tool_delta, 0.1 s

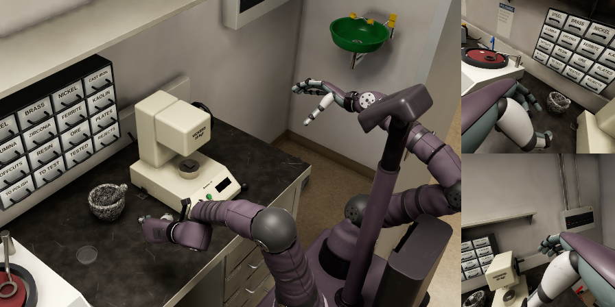R 259 967 1410, -83 55 3, -20 -35 92, 114, tips 15 -24 137, 21 109 141, 4 109 141, -13 110 136, -28 111 118. L -190 1223 1149, -11 55 83, 99 -1 15, 25, tips 15 -11 140, 15 -67 140, 7 -35 79, -9 -32 69, -22 -32 62. Camera 1445, 2 64 77, 100 -3 0

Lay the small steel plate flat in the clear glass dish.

R500500500500500500500 L515526562513505494499t500498500i500496500m500500501r500500500l500500500
